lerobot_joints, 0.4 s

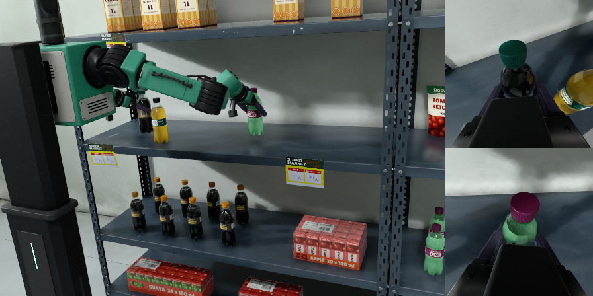R joints 35 63 -49 98 27 -47 57, 622 -377 963, 75 -14 -65, -19 -98 0, 56. L joints 25 40 -49 113 11 -48 41, 582 86 966, 78 -33 -53, -39 -92 0, 56. Torso joints 800. Camera -878 -943 1348, 86 41 -31, 41 -91 -8
{"right_j1.pos": 34.8, "right_j2.pos": 63.4, "right_j3.pos": -49.0, "right_j4.pos": 97.6, "right_j5.pos": 26.8, "right_j6.pos": -47.1, "right_j7.pos": 56.7, "right_grip.pos": 71, "left_j1.pos": 24.7, "left_j2.pos": 39.9, "left_j3.pos": -49.0, "left_j4.pos": 112.9, "left_j5.pos": 10.6, "left_j6.pos": -47.6, "left_j7.pos": 40.9, "left_grip.pos": 69, "t1.pos": 800.2}

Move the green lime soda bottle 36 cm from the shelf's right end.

{"right_j1.pos": 29.6, "right_j2.pos": 73.5, "right_j3.pos": -46.6, "right_j4.pos": 97.3, "right_j5.pos": 34.0, "right_j6.pos": -37.7, "right_j7.pos": 53.8, "right_grip.pos": 65, "left_j1.pos": 7.7, "left_j2.pos": 45.8, "left_j3.pos": -47.3, "left_j4.pos": 131.1, "left_j5.pos": -4.2, "left_j6.pos": -53.3, "left_j7.pos": 48.8, "left_grip.pos": 64, "t1.pos": 800.5}
